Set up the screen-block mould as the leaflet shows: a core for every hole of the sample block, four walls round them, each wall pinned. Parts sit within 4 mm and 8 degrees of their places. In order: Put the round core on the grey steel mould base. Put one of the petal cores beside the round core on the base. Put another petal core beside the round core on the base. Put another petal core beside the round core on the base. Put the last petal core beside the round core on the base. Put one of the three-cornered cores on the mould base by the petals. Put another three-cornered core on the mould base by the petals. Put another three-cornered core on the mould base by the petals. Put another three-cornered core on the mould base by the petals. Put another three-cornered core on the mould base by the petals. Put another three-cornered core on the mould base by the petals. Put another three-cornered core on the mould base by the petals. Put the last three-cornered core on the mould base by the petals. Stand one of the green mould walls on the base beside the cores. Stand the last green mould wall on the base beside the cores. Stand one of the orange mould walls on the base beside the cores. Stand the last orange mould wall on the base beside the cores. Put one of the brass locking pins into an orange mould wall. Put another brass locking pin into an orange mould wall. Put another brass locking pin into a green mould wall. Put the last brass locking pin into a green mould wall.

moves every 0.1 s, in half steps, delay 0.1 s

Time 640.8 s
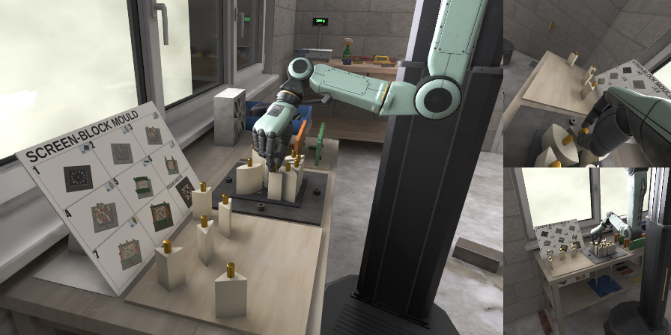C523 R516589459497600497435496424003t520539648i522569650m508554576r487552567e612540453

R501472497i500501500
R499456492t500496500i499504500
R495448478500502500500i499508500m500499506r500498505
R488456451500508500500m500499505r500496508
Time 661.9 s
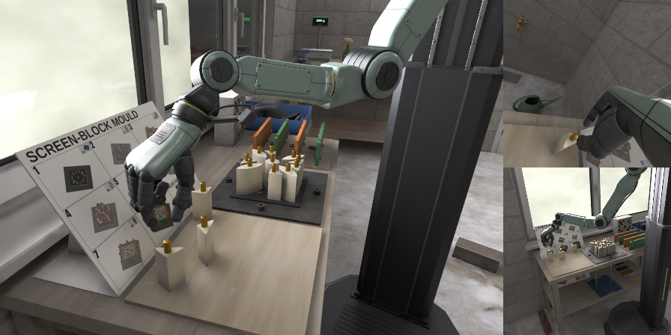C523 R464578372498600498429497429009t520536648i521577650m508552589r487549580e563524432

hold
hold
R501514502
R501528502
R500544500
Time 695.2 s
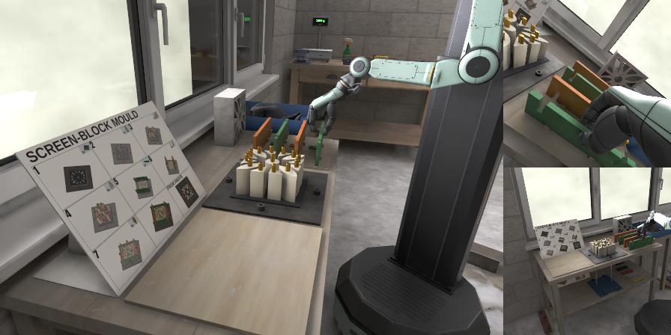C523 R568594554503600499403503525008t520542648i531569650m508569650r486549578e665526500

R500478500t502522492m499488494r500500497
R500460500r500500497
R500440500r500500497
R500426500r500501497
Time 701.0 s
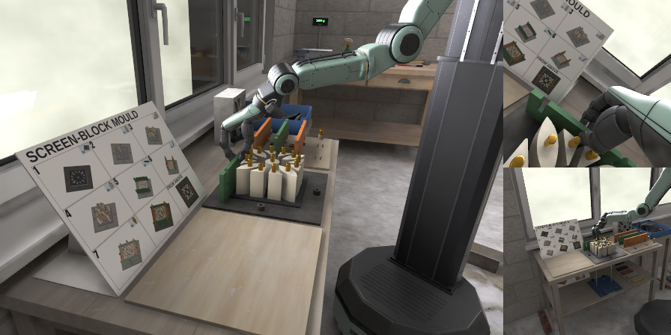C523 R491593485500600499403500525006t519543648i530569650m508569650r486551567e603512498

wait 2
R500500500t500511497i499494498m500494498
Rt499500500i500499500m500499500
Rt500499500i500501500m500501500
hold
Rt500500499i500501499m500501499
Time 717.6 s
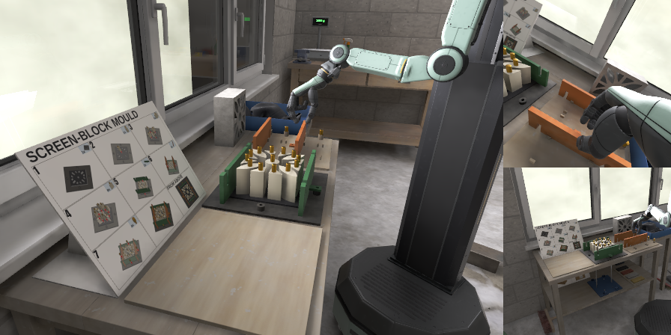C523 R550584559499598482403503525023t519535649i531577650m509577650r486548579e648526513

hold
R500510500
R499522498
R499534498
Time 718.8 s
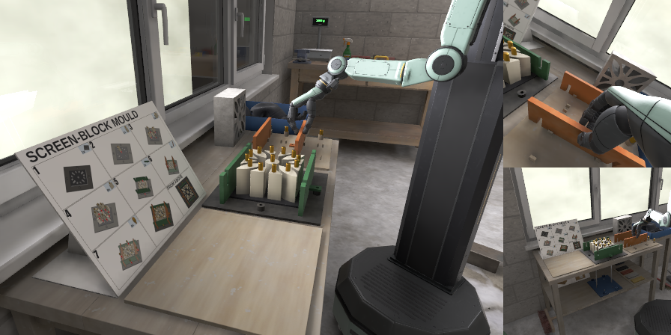C523 R550594559499598482403504525010t520541649i531570650m509569651r486548579e648526514

Ri500495500
Rt501511498i499498499m500494498r500500499
R500498500t502520494i498495497m500490496r500500497
R500490500t502526491i498492496m499488495r500500496
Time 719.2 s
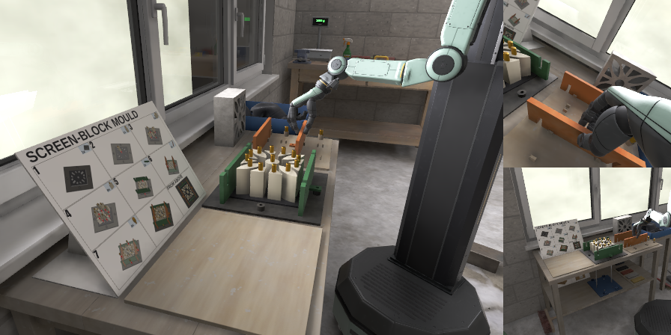C523 R550594559499598482403504525009t520540649i531568650m508568650r486548579e648526513

R500478500i498490496
R500458500t502522492m499487494r500500497
R502440499r500500497
R500426500r500500497
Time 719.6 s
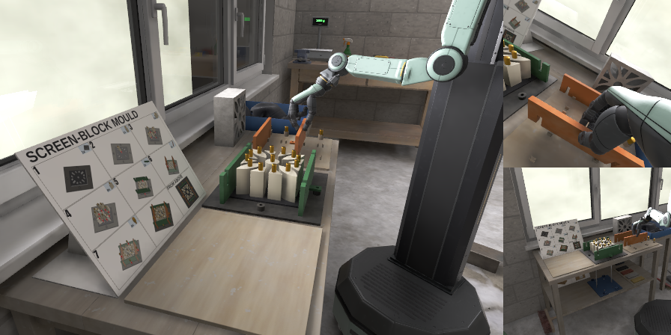C523 R550589559499598482403504525006t519543648i530568649m508568650r487548575e648526513

R500424500r500501497
R500434500
R500446500r500501497
R500464500
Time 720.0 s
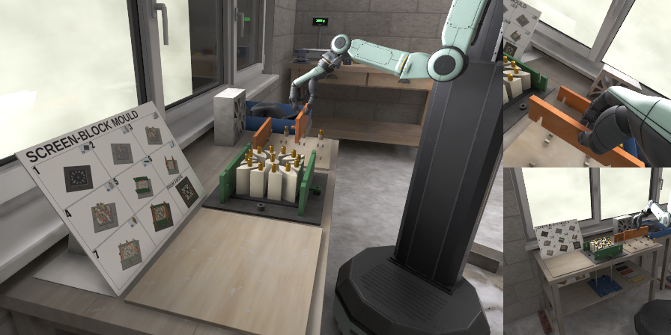C523 R550574559499598483403503526006t520543648i530568649m508568650r486549571e648526513

R498478501
Rr500501498
R500496500
hold
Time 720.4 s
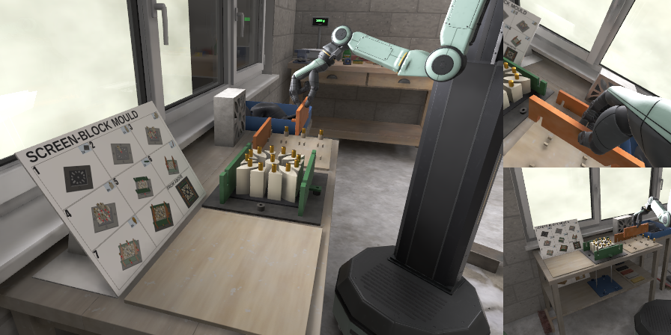C523 R550568559499598482403504526006t520543648i530568649m508568650r486550568e647526514

hold
R497498497500504500500
R492500491500510500500
R485502480503518501500
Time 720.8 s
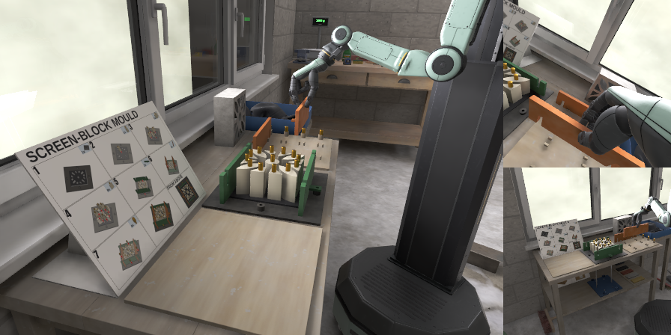C523 R549568558499598482404504528006t520543648i530568649m508568650r486551567e647526514

R479504472503526503500
R473504462503534503500
R466504456503540503500
R464502452503540503500
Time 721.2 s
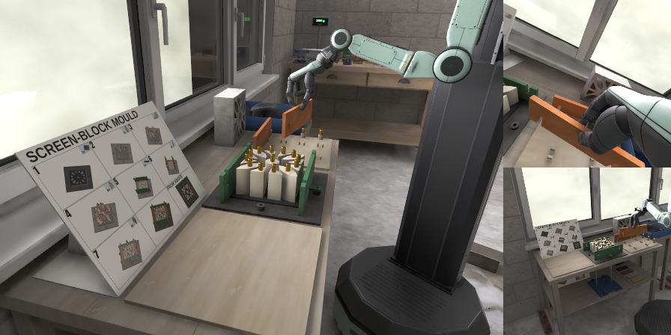C523 R543569552494599485412502548006t520543648i530568649m508568650r486551567e651527511

R469502448501540502500
R472502445500540500500
R474500444500540500500
R473498442500542500500
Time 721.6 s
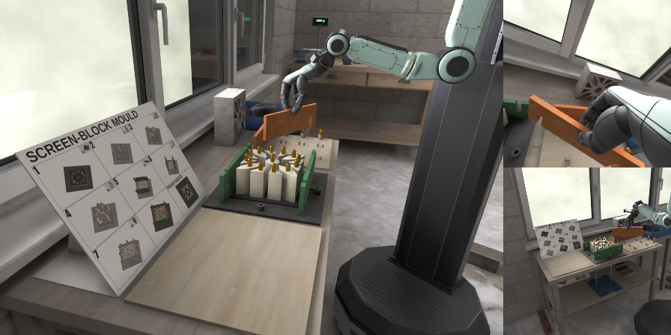C523 R536570540490599489431501573006t520543648i530568649m508568650r486551567e650527509

R474498439498546501500
R475498437498548501500
R476496434500550500500
R475496432500550500500m499487493r500501500
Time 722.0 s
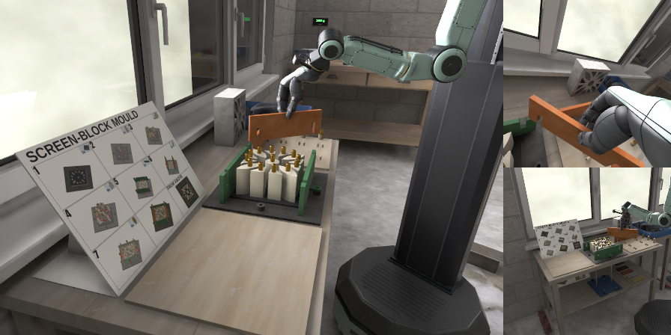C523 R531570527485599494461500592006t520543648i530568649m508568650r486551567e642526508

R477496431497550499500
R481496434497550499500
R486494441499546498500
R489496448499540498500
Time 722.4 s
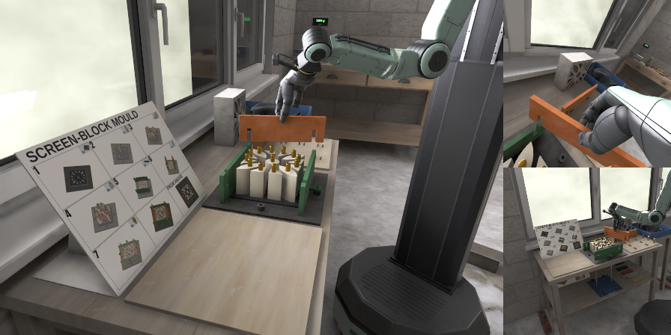C523 R526569513483599500498500600006t520542648i530568649m509567650r486552567e626522502

R491498458499534498500
R493500468497526497500
R497504482497516499500
R499508492499508498500t501522493i499491497
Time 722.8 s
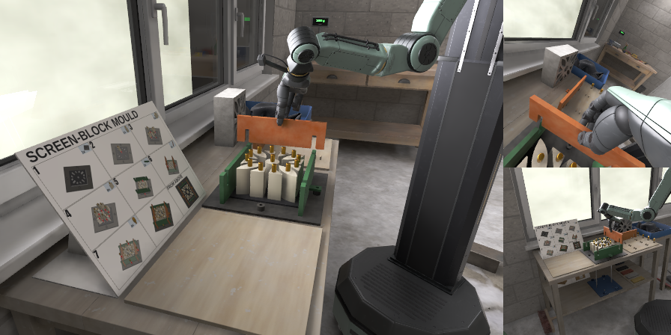C523 R524569504484599503522500598006t520542648i530568649m509567650r486552567e614518496

R501506497
hold
R500500500498500501500
hold
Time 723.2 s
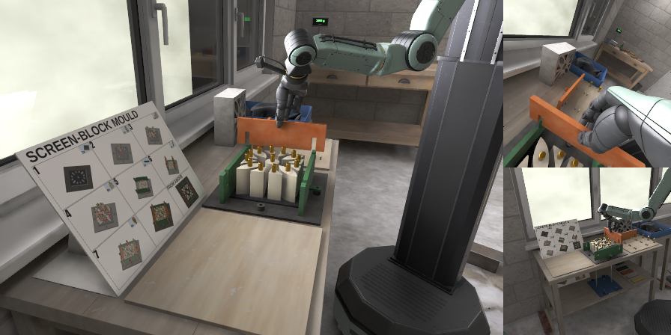C523 R524571504485599504524500597006t520543649i531569650m509568650r486552567e612517496

hold
R502502499
R501508497499498503500
R501510497
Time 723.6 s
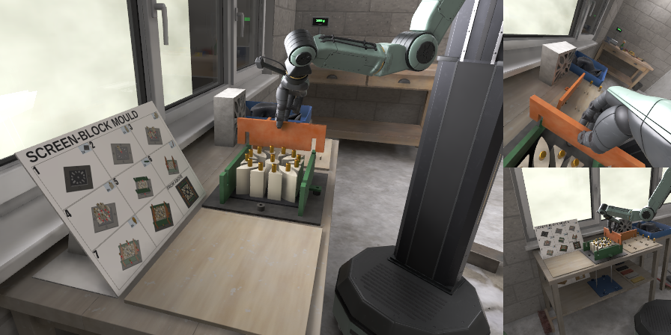C523 R524571503484599503524501597006t520543649i531569650m509568650r486552567e612517496

R502506499
R500508500m498486493
R500514500
R500520500
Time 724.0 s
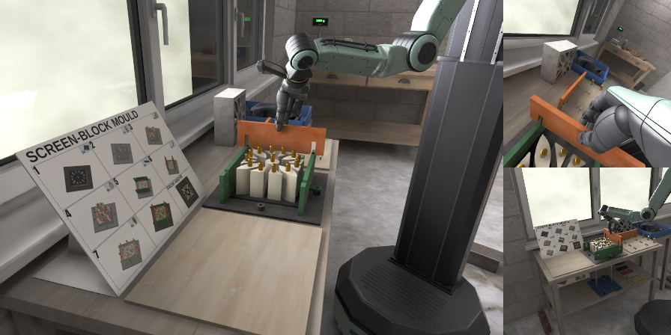C523 R524574503483599503523501597006t520543649i531569650m509568650r486552567e613517496

R502524499
R500526500
R501528502
R500530500
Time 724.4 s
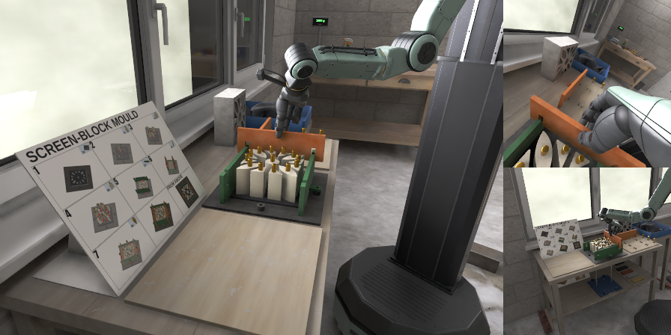C523 R524580503483599503523501597006t520543649i531569650m509567650r486552567e613517496

R502530499
R502528499
R500528500
R500526500
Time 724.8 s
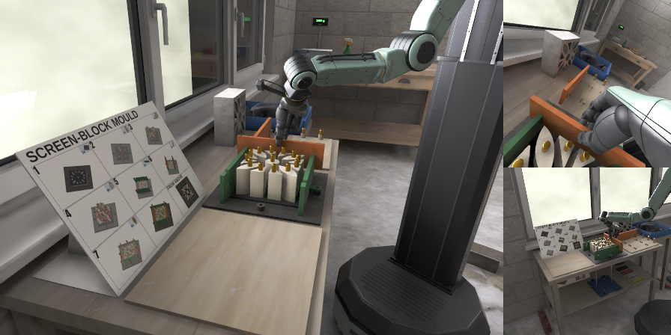C523 R524587503483599503523501597006t520543649i531569650m509568650r486552567e612517496

R501522502
R500518500
R500514500
R500510500
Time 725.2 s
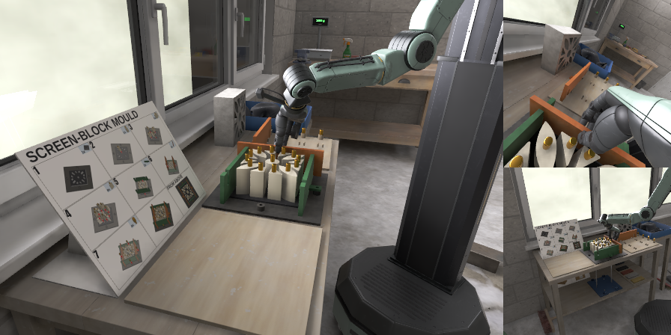C523 R524592503483599503523501597006t520543649i531569650m509568650r486552567e611516495

R500508500
R500506500
R500504500
R502502499
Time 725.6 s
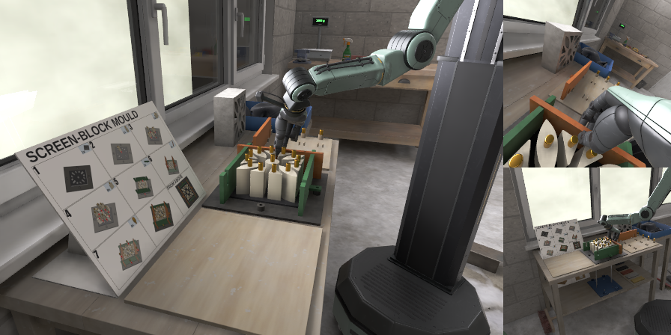C523 R524594503483599503523501597006t520543649i531569650m509568650r486552567e610516495

hold
R500500500
hold
R500500500t500519493i499492497m498487493
Rt500509498i499497499m499494498
R500502500t500499500i499500500m501500500
Ri500501500m501501500
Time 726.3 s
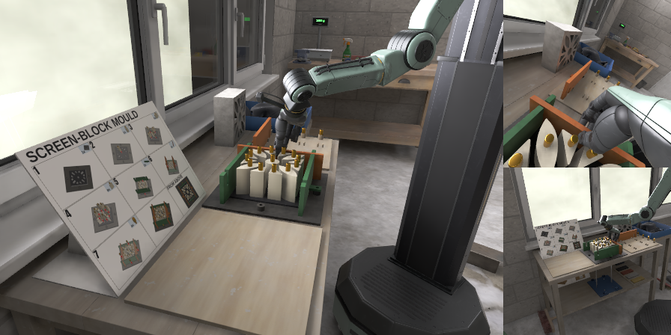C523 R524594503483599503523501597007t520542649i531569650m508568650r486552567e610516495

hold
Rt500500499i500501500m500501500
R500500500t500499500i500502500m500502500
R500490500t500496500i500504500m500504500
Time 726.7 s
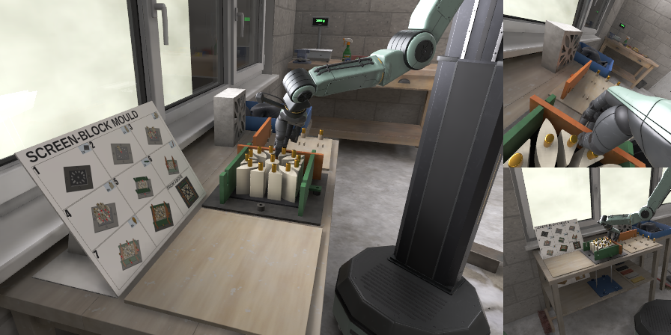C523 R524594503483599503523501597011t520540649i531571650m509570650r486552567e610516495

R500474500m500503499
R501454502500496500500t500498500i500501500
R499438507500490500500
R496442526499480498500m500501500r500499503
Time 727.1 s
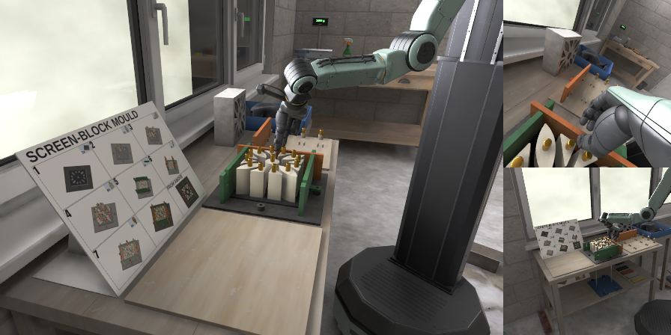C523 R524587504483599502521501598017t520537649i531574650m509573649r486552567e612517496

R494458546500466496500i500501500r500499506
R490476567499454494500m499501501r500499506
R485488582499446494500t500501500r500499507
R483496588500444496500t499500500i500501500m499501500r500499506
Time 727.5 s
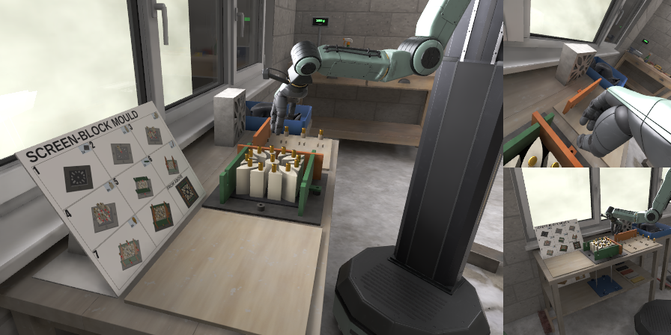C523 R522579515487599497493502600018t520537649i531574650m509574650r487550574e620520501

R484502585502446495500r500498505
R487502582503446497500t500499500i500501500m500502500
R487502577503448497500i500501500m500501500
R486502575503452497500
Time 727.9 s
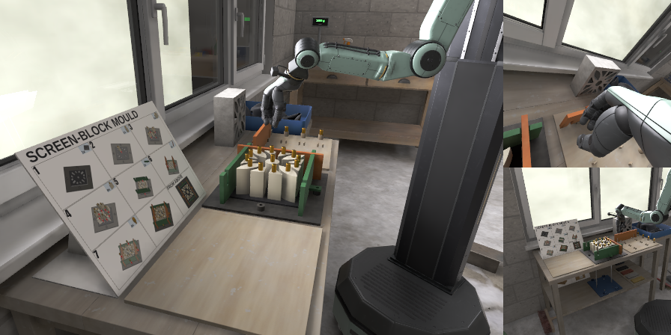C523 R519579533494600493453503588019t519537649i531575650m508576650r487548579e626523509

R486502574504452498500t500499500i500501500m500501500
R487504571504454498500
R489506570504454498500t500499500i500501500
R488510568504454498500m500501500
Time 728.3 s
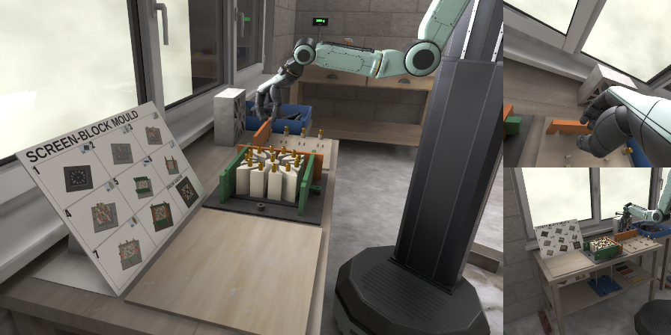C523 R517579549500600494425503566021t519536649i531576650m508577650r487548580e627523514

R488514568504456498500i500499500m500499500
R488514564504458498500t500499500i500501500m500501500
R491514556504462498500
R492510543503472501500
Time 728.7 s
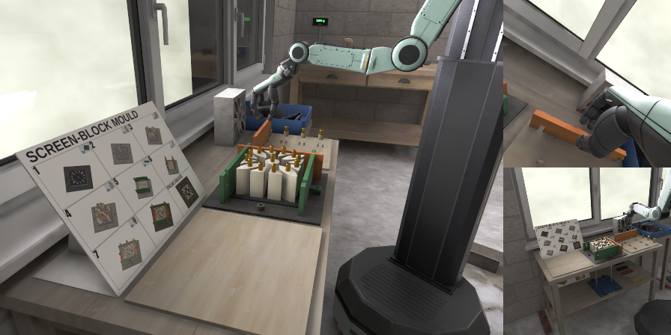C523 R514582563503600497407504537023t519535649i531577650m508577650r487548580e622520522

R495504528503482501500
R499502513502490499500
R500500504
hold
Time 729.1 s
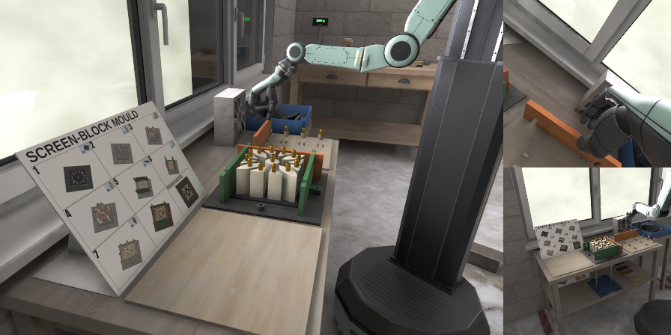C523 R513584569504600499403504525024t519535649i531578650m508578650r487548580e618518527

hold
R502510499
R502522499
R499536498
R499542498501500502500t500503500i500498500m500498500
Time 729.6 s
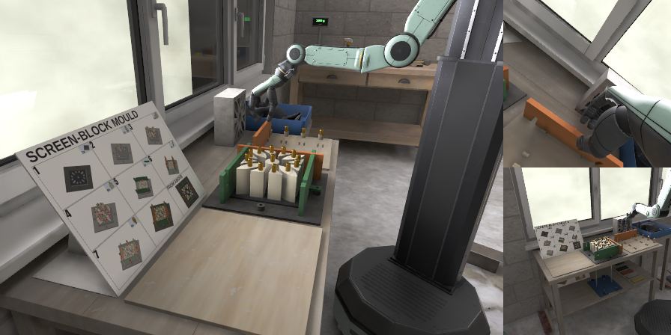C523 R514586569504600499403504525024t519535649i531578650m508578650r487548580e618518527

R500536500t500506500i500495500m500495500
R500522500t500506500i500495500m500495500
R500508500t500506500i500495500m500495500
Rt500505500i500495500m500495500
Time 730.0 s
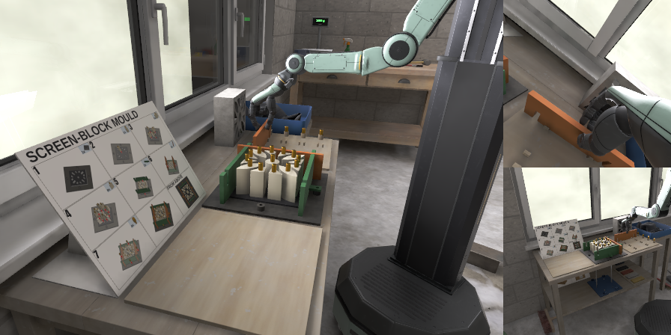C523 R513593568503600499403503525015t519540649i531573650m508574650r487548580e617518528

Rt500505500i500495500m500495500
Rt500502499i500499499m500499499
Rt501511496i499496498m500496497r500501499
Rt502519493i498492497m499493496r500500496
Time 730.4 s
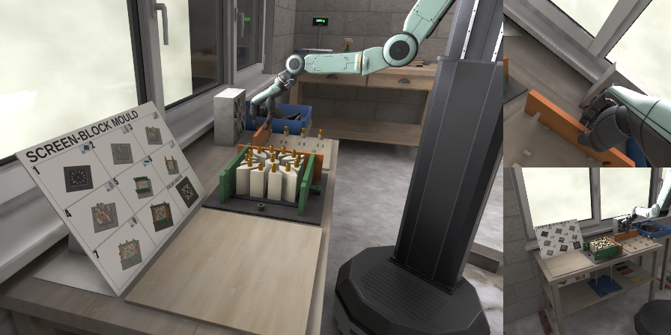C523 R513593568503600499403503525009t519542650i531570650m508570650r487548580e617518528

R500500500t503524491i498489496m499489495
R500498500r500500496
R502490499t502522492i498489496r500500497
R500478500r500500497
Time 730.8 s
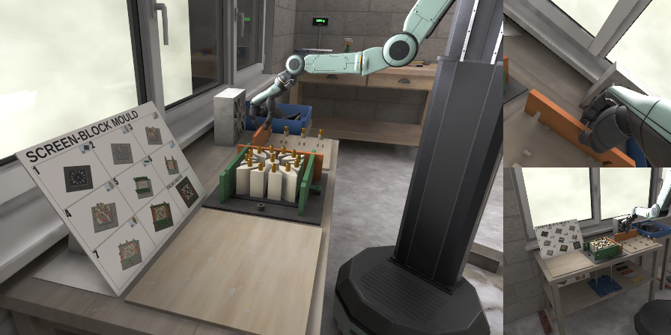C523 R513594568503600499403503525006t520544648i531570650m508570649r487548575e617518528

R500458500r500501497
R500440500
R500426500r500501497
R500422500
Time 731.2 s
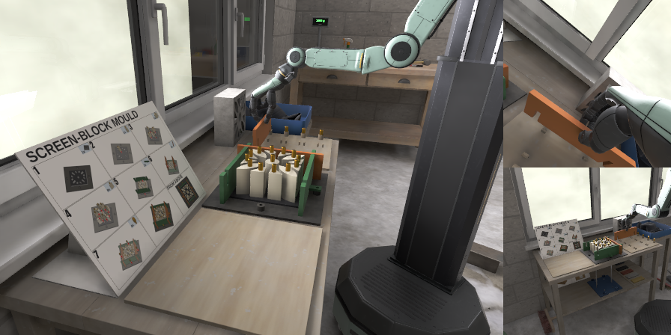C523 R513585568503600499403503525006t519544648i531570650m508570649r487549572e619518527

R500432500r500501497
R500446500
R500464500
R500478500r500501499
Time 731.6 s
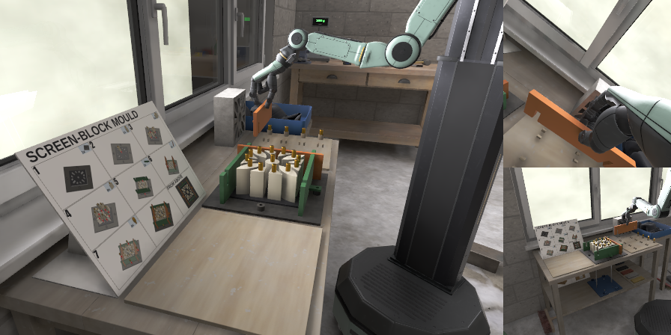C523 R513571568503600500403503525006t519544648i531570650m508570649r486550568e619519527

R500490500
hold
R500498500
hold
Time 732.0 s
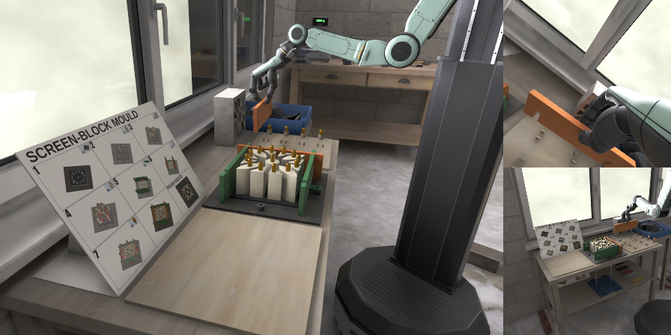C523 R513568568503600499403503525006t519544648i531570650m508570649r486551567e618518527

hold
R501498491500498500500
R502496480500494500500
R501494461500486500500
R499490442500478500500
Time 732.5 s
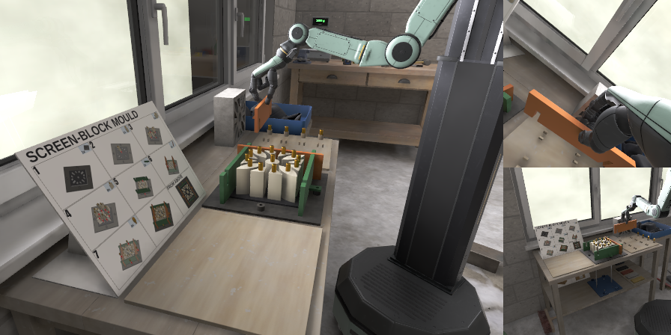C523 R514568565503600499403503522006t519544648i531570650m508570649r486551567e619519526

R499488420499470503500
R499488407499464503500
R499488396498460501500
R497488390498458501500
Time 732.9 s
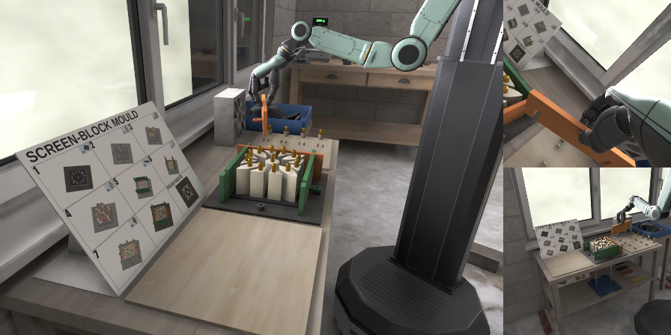C523 R513566547502600500400502498006t519544648i531570650m508570649r486551567e621520522

R499492390498458501500
R499494390498456501500
R497494390498456501500
R497496390496458502500
